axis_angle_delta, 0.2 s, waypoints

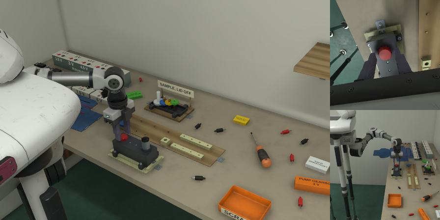R 626 30 88, -1 -1 -100, 99 -14 -1, 40. Camera -229 -677 892, 72 44 -55, 49 -87 -6

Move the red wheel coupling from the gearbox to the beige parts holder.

position: 0.0 0.0 -0.2
